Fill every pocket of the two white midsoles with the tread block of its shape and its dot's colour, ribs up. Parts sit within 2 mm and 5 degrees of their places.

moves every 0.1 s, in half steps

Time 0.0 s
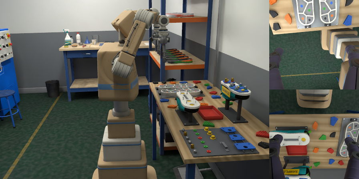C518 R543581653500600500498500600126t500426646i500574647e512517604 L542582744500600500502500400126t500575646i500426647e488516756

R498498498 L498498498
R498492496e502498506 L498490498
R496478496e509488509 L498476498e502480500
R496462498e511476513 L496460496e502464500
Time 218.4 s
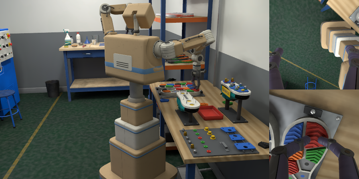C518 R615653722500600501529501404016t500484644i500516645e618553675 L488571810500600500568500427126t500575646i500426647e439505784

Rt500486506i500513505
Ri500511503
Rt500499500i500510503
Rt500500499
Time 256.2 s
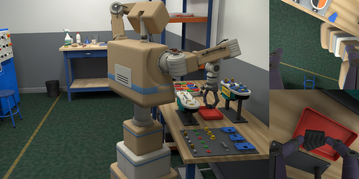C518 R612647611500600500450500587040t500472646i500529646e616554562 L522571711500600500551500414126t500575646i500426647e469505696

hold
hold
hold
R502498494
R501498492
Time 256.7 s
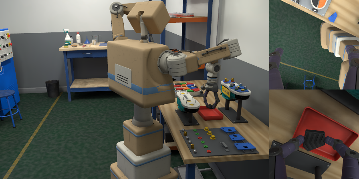C518 R612647611500600500450500587040t500472646i500529646e616554562 L522571711500600500551500414126t500575646i500426647e468505696

hold
hold
hold
B501502501
B504508504
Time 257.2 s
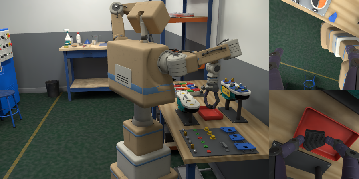C518 R612647610500600500450500587040t500472646i500529646e616554562 L522571711500600500551500414126t500575646i500426647e468505696

B508519510
B513530515
B518540520
B521548524
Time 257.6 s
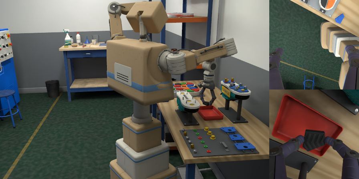C518 R610647628500600500446500584040t500472646i500529646e616554580 L516571725500600500554500416126t500575646i500426647e463505708

B523554527
B524558529
B525559530
B525557529
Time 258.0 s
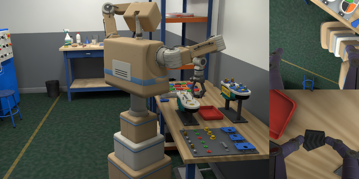C518 R602647664500600500439500579040t500472646i500529646e613554616 L500571752500600500562500421126t500575646i500426647e449505730

B523554528
B521549525
B518540521
B514531516
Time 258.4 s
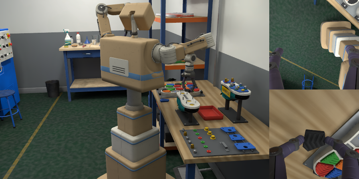C518 R594647694500600500433500575040t500472646i500529646e608554646 L485571774500600500567500426126t500575646i500426647e436505747

B509521510
hold
hold
hold
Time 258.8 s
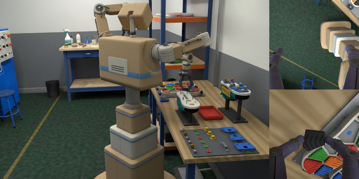C518 R591647700500600500432500573040t500472646i500529646e607554653 L481571779500600500569500427126t500575646i500426647e432505752

hold
hold
hold
hold
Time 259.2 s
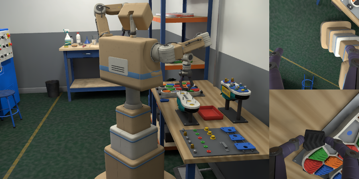C518 R591647701500600500432500573040t500472646i500529646e606554654 L481571779500600500569500427126t500575646i500426647e432505752

hold
R500484498
R498474504500494500500
R496484520496474496500
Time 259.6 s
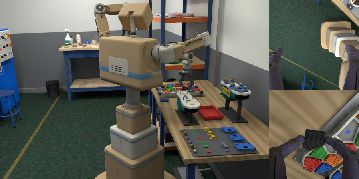C518 R591644701500600500431500572040t500472646i500529646e606553654 L481571779500600500569500427126t500575646i500426647e432505752

R493500539493452492500
R490512551493434488500
R490518555495424484500
R490520551497428484500
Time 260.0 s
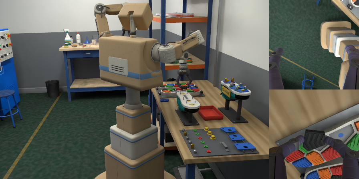C518 R590647712509600497406509534040t500472646i500529646e595552667 L481571779500600500569500427126t500575646i500426647e432505752

R491520545499436486500
R494522529501460492500
R499522512502484496500
R500514502500496498500
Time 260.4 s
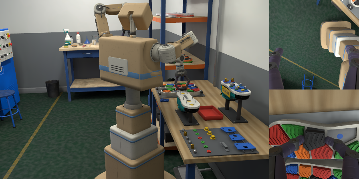C518 R589652719516599500401516503040t500472646i500529646e588555673 L481571779500600500569500427126t500575646i500426647e432505752

hold
hold
R500496496502500500500
hold
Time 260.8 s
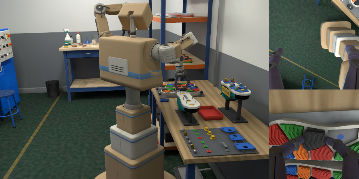C518 R589652719516599500401516502040t500472646i500529646e588556674 L481571779500600500569500427126t500575646i500426647e432505752

hold
R500498496504500500500
R500500494508500499500e509492491
R500502496e508496493
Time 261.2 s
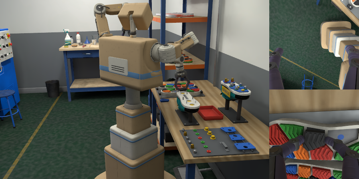C518 R589653719516599502401516503040t500472646i500529646e589555672 L481571779500600500569500427126t500575646i500426647e432505752

R502504496
hold
hold
Rt500506499i500490498
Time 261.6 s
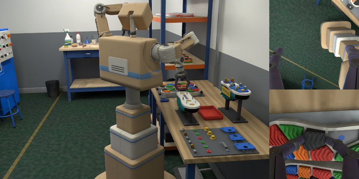C518 R589653719516599503401516503040t500472646i500529646e590555672 L481571779500600500569500427126t500575646i500426647e432505752

Rt500502500i500497500
Rt500499500i500501500
Rt500497500i500503500
Ri500503500
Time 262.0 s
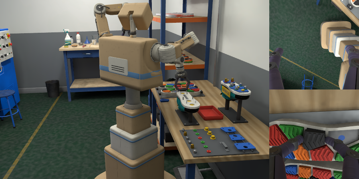C518 R589653719516599503401516503044t500469646i500530646e590555672 L481571779500600500569500427126t500575646i500426647e432505752

hold
hold
Ri500503500
R500498498500500502500
R500492498499500510500
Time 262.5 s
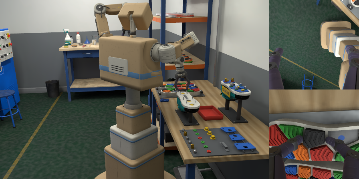C518 R589654719516599503401516503047t500468646i500532646e590555672 L481571779500600500569500427126t500575646i500426647e432505752

R502486498497500518500t500499500i500500501
R504484498498500522500
R504486498498500520500
R502492498497500512500
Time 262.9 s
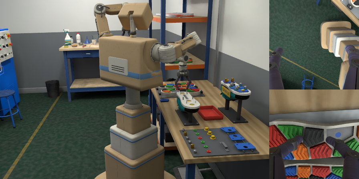C518 R589651719503600501400503503048t500468646i500533647e593555670 L481571779500600500569500427126t500575646i500426647e432505752

R500496498
hold
hold
R502496496t500506500i500494500
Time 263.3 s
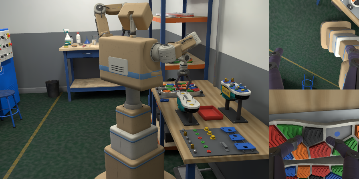C518 R589651719500600500400500503048t500468646i500532647e593555670 L481571779500600500569500427126t500575646i500426647e432505752

Rt500512500i500488500
R502496496t500512500i500488500
R502496496t500504499i500494499
R504498496t500514495i500479493
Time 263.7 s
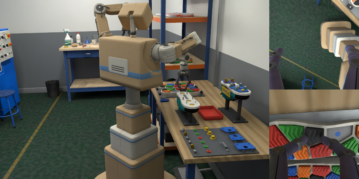C518 R590651719500600500400500503024t500479646i500520646e593555670 L481571779500600500569500427126t500575646i500426647e432505752

Rt500505499i500493498
R502500496t500512496i500483493
R500500496502498500500t500499501i500500501
R500504496t500495503i500508504
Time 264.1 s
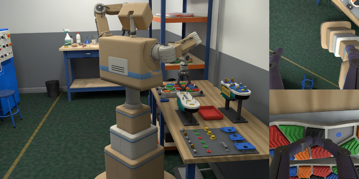C518 R590651719500600501400500502002t500488643i500507643e593555669 L481571779500600500569500427126t500575646i500426647e432505752

R498506498
R496504498
R494506500t500495502
R492508501500502502500
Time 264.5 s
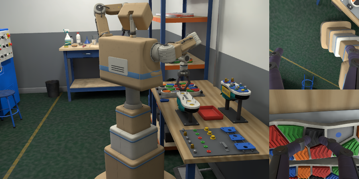C518 R589652719500600501400500502016t500484645i500517647e593556670 L481571779500600500569500427126t500575646i500426647e432505752

R492510501t500495501
R496510498
R498512498t500497501
R502512496i500502501
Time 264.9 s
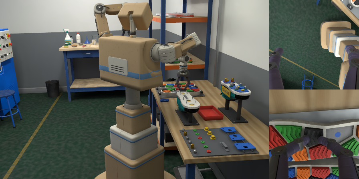C518 R589652719500600501400500503017t500482645i500516646e593557670 L481571779500600500569500427126t500575646i500426647e433505752

R506516494
R504520494t500497502i500502501
R502522496i500501501
Rt500501500i500495499
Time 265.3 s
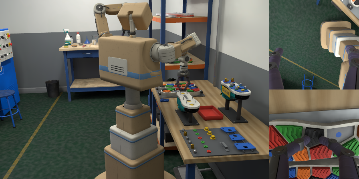C518 R589653719500600501400500503017t500484645i500518646e593557670 L481571779500600500569500427126t500575646i500426647e433505752

R500522496t500505499i500489497
Rt500509497i500484495
Rt500509497i500484494
R492516495t500505499i500491497
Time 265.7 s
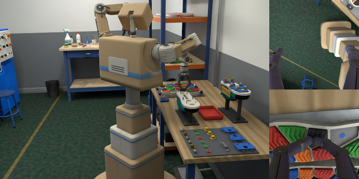C518 R591653719501600501400501504000t500490641i500503641e593557670 L482571779500600500569500427126t500575646i500426647e433505752

R488502495t500497502i500504501
R485488493t500484504i500520505
R481480485500494502500t500476504i500530505
R470480474500486502500t500479503i500527504
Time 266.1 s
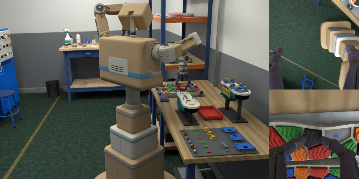C518 R587651718500600501400500500037t500471646i500525646e594556669 L481571779500600500569500427126t500575646i500426647e432505752

R451486460500460500500t500488501i500516501
R436494447500434500500e505474488
R425500442500416500500e499472492
R427504441498410500500e496480498
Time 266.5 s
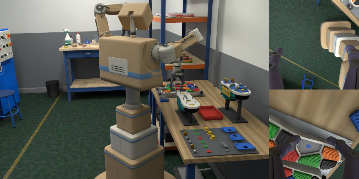C518 R574650707500600501413501451055t500464646i500535647e595550666 L481571779500600500569500427126t500575646i500426647e432505752

R429504441498408502500e488482505
R427504439498408502500
R427506441500410500500
R429510443500414500500
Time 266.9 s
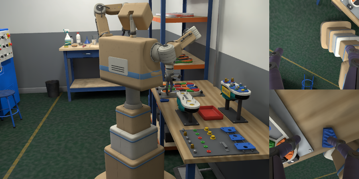C518 R558652694500600500465500406055t500464646i500535646e591546668 L481571779500600500569500427126t500575646i500426647e432505752

R440514450498440502500
R455518461498466502500
R474524476500484500500
R491526489500494500500
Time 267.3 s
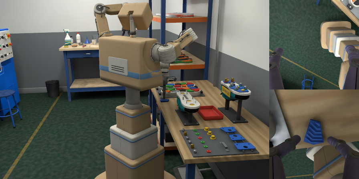C518 R550656688500600500488500401055t500464646i500535646e587549673 L481571779500600500569500427126t500575646i500426647e433505752

R498516496
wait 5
R500498498
hold
hold
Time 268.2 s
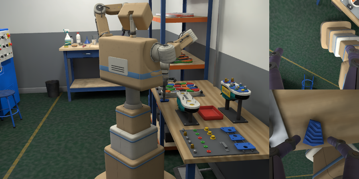C518 R550659688499600500488499401055t500464646i500535646e587552673 L481571779500600500569500427126t500575646i500426647e432505752

R500508500t500505500i500495500
R500518500
R500520498502502500500t500505500i500495500
R500514496t500506500i500495500
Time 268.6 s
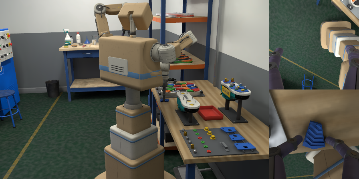C518 R550662688499600500488500401046t500468646i500531647e587555674 L481571779500600500569500427126t500575646i500426647e432505752

R500506498t500506500i500495500
Rt500506500i500495500
Rt500502499i500497499
Rt500505498i500492498
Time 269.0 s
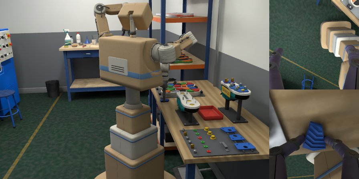C518 R550663688499600500488500401040t500472646i500529647e587555674 L481571779500600500569500427126t500575646i500426647e432505752

Rt500508497i500487496
Rt500509498i500486497
R500494496t500509498
R502476498500504500500i500487497e496476496
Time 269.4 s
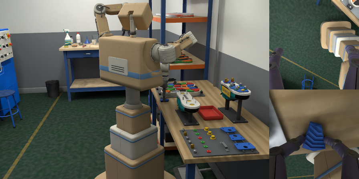C518 R550662688500600500487500401037t500473646i500527646e587555674 L481571779500600500569500427126t500575646i500426647e432505752

R504456502498516500500
R511450509496544500500
R517454519496570502500
R522466526496584502500
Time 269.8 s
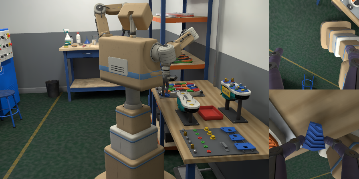C518 R553652691498600498451498413037t500474646i500527646e589548671 L481571779500600500569500427126t500575646i500426647e433505752

R526476528494586504500
R528484528494588504500
R528488530496590504500e521506484
R528490530498590504500
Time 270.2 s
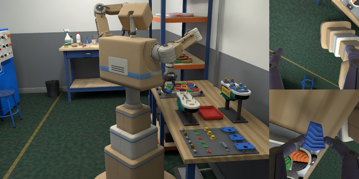C518 R559649698493600497407493463037t500474646i500527646e594549667 L481571779500600500569500427126t500575646i500426647e433505752

R528492530500590506500
R528496528500586506500
R528498530500586506500
R526498528502586506500
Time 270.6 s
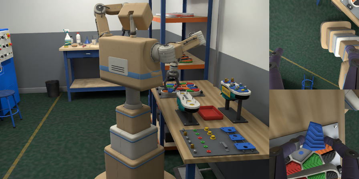C518 R565649705489599503404488527037t500474646i500527646e599553664 L481571779500600500569500427126t500575646i500426647e432505752

R528498530502588504500e517516487
R528498530504588504500e508514493
R526498528504584504500
R531500532504574504500
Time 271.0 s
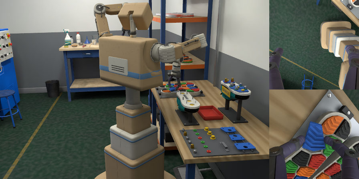C518 R571649713491599512440485579037t500474646i500527646e601557661 L481571779500600500569500427126t500575646i500426647e432505752

R533504536504558502500
R524510526504536500500
R511514511
R504510500
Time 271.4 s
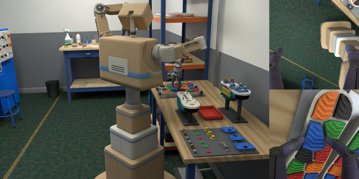C518 R575652718494599516459483589037t500474646i500527646e601561662 L481571779500600500569500427126t500575646i500426647e432505752

R500502498
R500498498
hold
R500498498
R500502498
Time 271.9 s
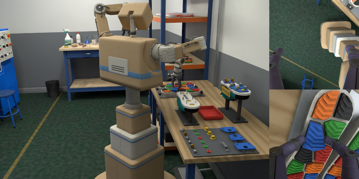C518 R575652718494599516458483589037t500474646i500527646e601561662 L481571779500600500569500427126t500575646i500426647e432505752

R498508496500500502500
hold
hold
hold
R500498498t500504499i500493498
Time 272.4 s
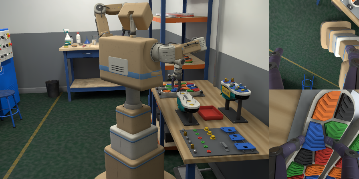C518 R575654718493598516458483589037t500474646i500527646e601562662 L481571779500600500569500427126t500575646i500426647e432505752

Rt500500501i500499500
Rt500498500i500502500
Rt500497500i500504500
hold
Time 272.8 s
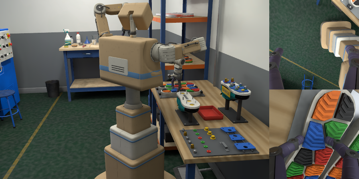C518 R575654718493598516458483589042t500470646i500529646e601562662 L481571779500600500569500427126t500575646i500426647e432505752

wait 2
Ri500503500
hold
R500496498
R500492498496500498500i500503501
R500488498487500493500i500503501
